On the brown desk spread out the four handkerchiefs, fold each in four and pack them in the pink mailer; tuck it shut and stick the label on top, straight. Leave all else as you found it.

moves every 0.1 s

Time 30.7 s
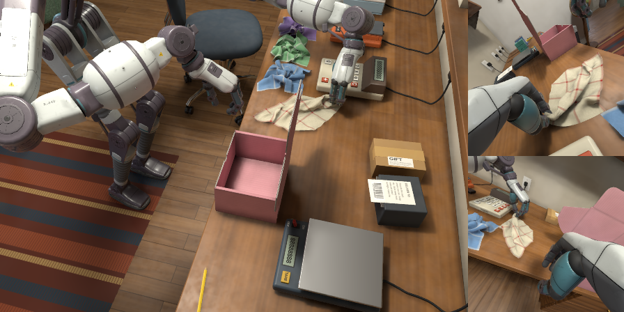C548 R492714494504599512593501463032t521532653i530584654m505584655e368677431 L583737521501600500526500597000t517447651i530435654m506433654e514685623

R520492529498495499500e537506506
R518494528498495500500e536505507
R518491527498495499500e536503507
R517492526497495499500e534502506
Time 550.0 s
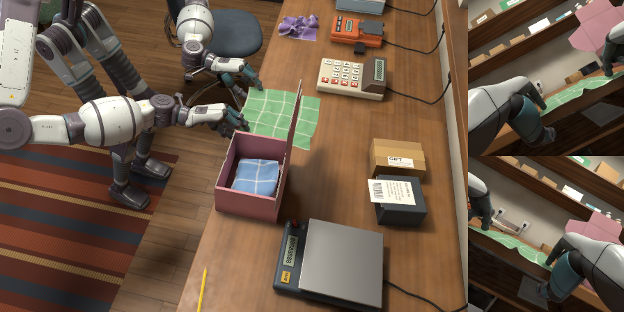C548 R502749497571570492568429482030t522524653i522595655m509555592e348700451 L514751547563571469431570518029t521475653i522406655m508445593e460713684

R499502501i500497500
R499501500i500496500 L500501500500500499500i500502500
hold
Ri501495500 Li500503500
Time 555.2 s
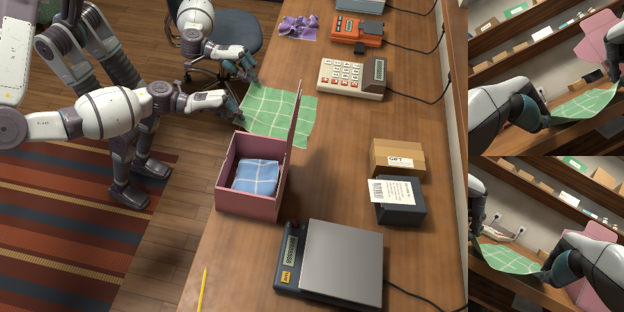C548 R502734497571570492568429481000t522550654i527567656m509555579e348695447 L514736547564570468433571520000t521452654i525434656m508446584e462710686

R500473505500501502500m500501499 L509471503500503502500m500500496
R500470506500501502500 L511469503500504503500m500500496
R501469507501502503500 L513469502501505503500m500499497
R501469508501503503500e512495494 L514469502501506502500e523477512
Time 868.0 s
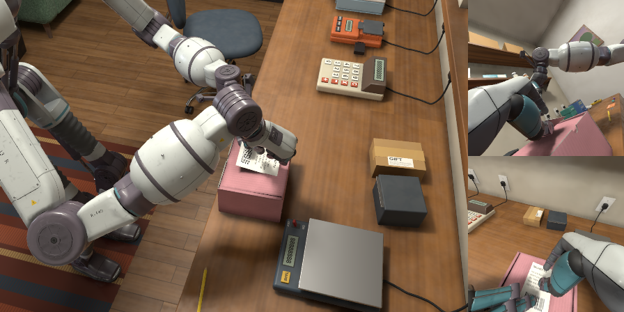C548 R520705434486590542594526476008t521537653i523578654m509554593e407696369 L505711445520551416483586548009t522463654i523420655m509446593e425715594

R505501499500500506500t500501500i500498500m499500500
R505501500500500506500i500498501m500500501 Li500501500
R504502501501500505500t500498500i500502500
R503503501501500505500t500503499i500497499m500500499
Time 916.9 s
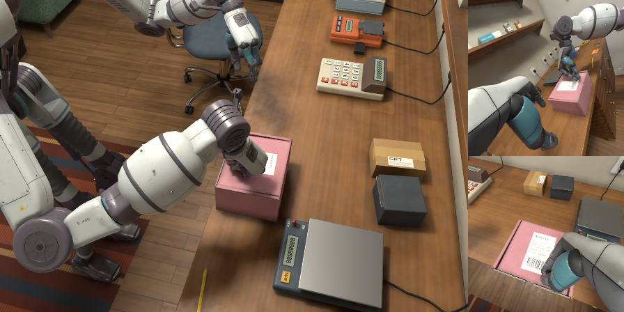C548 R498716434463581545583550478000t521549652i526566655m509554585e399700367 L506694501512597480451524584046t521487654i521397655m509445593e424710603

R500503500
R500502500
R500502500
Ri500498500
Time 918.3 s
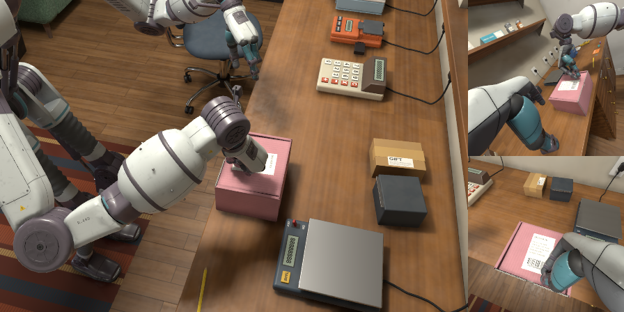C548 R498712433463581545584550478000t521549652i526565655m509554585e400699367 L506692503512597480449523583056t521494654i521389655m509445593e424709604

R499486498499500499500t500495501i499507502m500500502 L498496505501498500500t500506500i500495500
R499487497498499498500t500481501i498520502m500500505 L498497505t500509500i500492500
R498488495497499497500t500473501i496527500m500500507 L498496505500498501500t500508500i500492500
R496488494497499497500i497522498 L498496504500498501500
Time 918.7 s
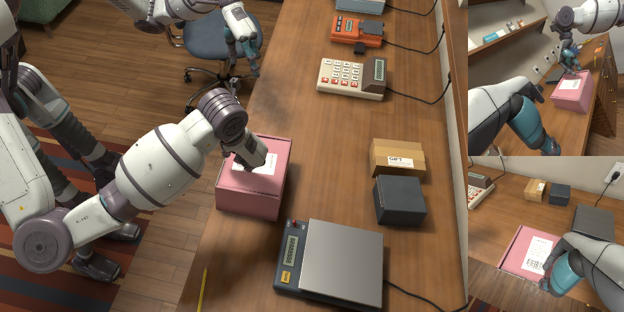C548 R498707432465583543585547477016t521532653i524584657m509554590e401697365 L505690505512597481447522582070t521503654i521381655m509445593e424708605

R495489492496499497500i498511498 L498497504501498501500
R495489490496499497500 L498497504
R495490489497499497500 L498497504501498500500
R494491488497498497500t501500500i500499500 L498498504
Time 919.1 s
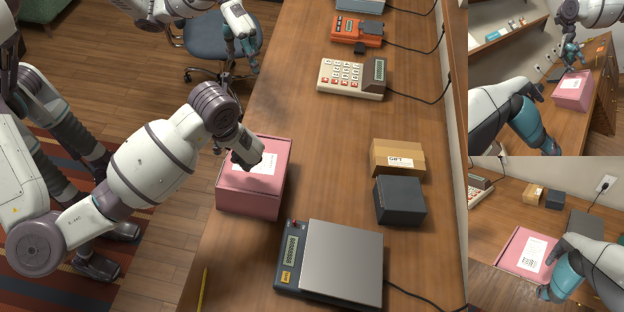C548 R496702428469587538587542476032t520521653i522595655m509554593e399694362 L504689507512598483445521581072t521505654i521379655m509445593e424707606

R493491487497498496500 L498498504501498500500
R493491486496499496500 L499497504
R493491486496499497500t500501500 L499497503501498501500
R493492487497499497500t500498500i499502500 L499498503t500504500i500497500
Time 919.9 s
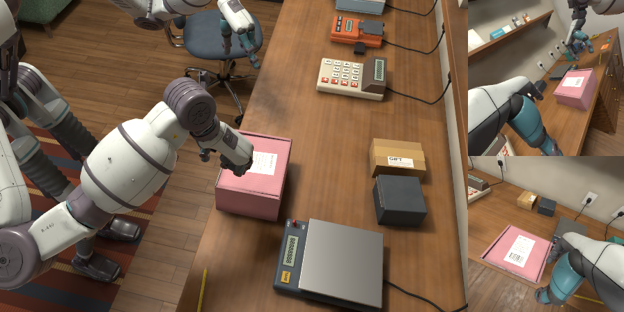C548 R490696416477593527592530475044t521514653i521603655m509554593e391689353 L503687510512598485440520578084t522513652i522371653m509445593e423706608

R493495488498499497500t500489500i500510500 L499498503501499501500t500501500
R493495488498499497500t500489500i500511500 L498498503
R493495488498500498500t500489500i500511500 L498498503500499500500
R493494488497500498500t500489500i500510500 L498498503500498500500
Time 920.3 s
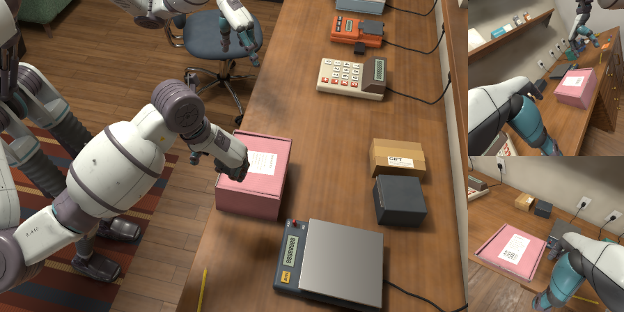C548 R487694411481595524593525475066t521500653i521618655m509554593e386687349 L502686512512598485439519577086t522514652i522371652m509445593e423706609

R493495488497500497500t500489500i500509499 L499498503
R493495488498500497500t501490499i501508498 L499498503500499500500
R492495488498499497500 L499498503500499500500
R492495487497499497500t500497499 L498498503501498500500
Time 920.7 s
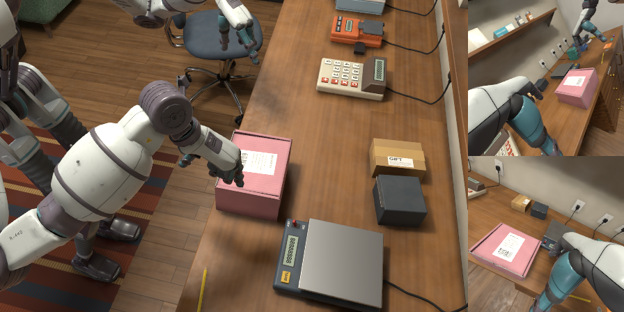C548 R484692406485597520594520474084t522487652i522627653m509554593e380685345 L502685513512598485438519576085t522514652i522371652m509445593e422706609

R492496487497500498500 L499498503
R492497488498500498500 L499498503500499501500
R492497487498500497500e484490489 L499498503500499501500e500502498
R492497487497499497500 L499498502e499502498
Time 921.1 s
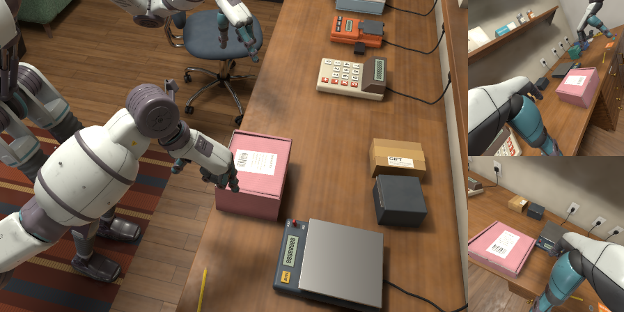C548 R481690401488598517595516474085t521486652i522628653m509554593e374682341 L501685514511598486436518575085t522514652i522371652m509445593e422706610

R491497487497499497500 L499498502501499500500e500500501
R491498487498500497500 L499498503501498500500
R492499489498500498500 L499499502
R493497490498500498500 L499498502500499500500
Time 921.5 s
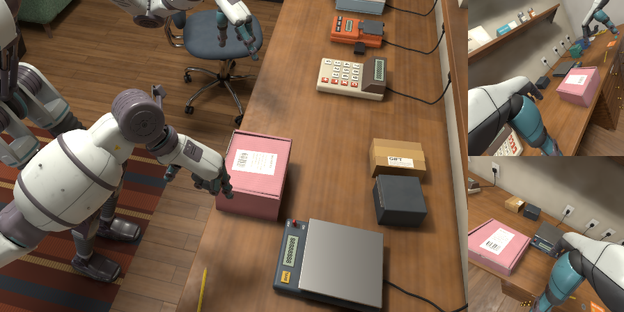C548 R478689395492599513596511474085t521486652i522628653m509554593e366678338 L501684515512598487435517574085t522514652i522370652m509445593e422705610

R495499493
R497500495499500499500
L500500500
R500500499
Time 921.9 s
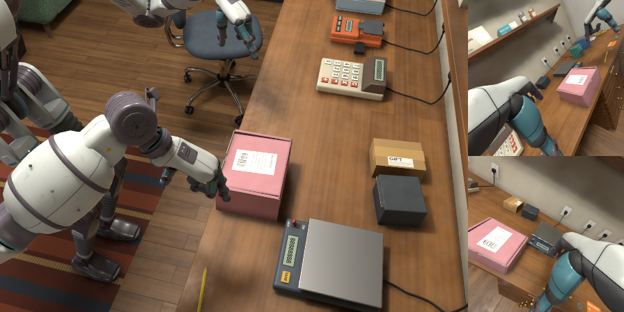C548 R476689393494599511596509474085t521486652i522628653m509554593e363677336 L501684516511598487434517573085t522514652i522370652m509445593e422705610

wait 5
L499499500
hold
hold
hold
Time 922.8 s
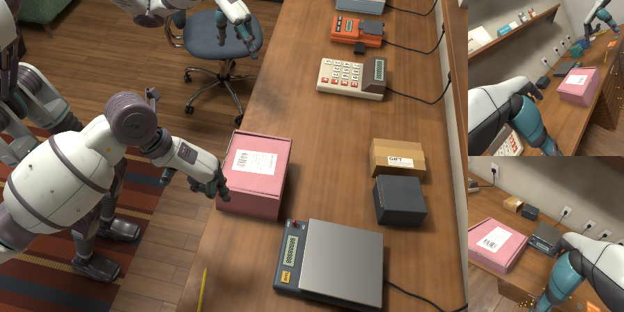C548 R476689393494599511596509474085t521486652i522628653m509554593e363676336 L500683516512598487434517573085t522514652i522370652m509445593e422705610

hold
hold
hold
hold
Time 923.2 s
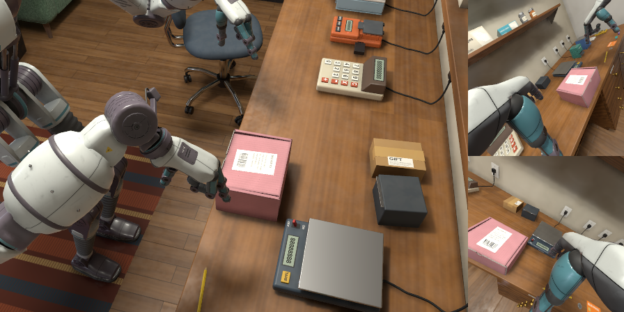C548 R476689393494599511596509474085t521486652i522628653m509554593e363677336 L500683516511598487434517573085t522514652i522370652m509445593e422705610

hold
hold
hold
hold
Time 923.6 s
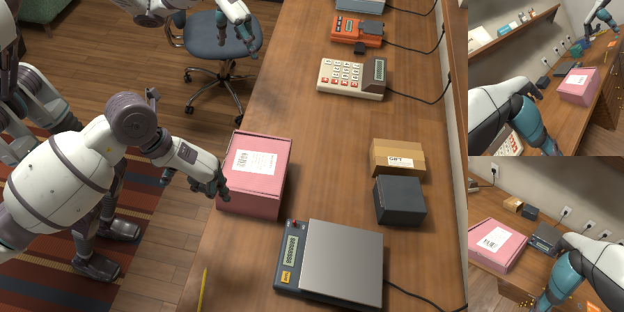C548 R476689393494599511596509474085t521486652i522628653m509554593e363677336 L500683516511598487434517573085t522514652i522370652m509445593e422705610

done
